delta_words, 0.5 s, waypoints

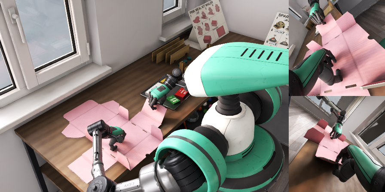R 47 947 1135, -26 95 -18, -77 -32 -55, 0, tips 17 33 107, 20 49 106, 6 43 67, -10 40 59, -21 40 53. L -132 1000 932, 0 100 1, -54 1 -84, 13, tips 17 -27 106, 17 -67 107, 6 -44 74, -10 -40 66, -21 -39 60. Base. Camera 998, 0 60 80, 100 1 0

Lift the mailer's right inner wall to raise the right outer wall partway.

R left 6 up 18 near 5 tipaway 3 tipright 4t503515489i504484487m500501496r499502497l500502497 L down 10 near 2 tipnear 1 open 8t499504502i498492504m500500499r500500500l500500501 B500500500
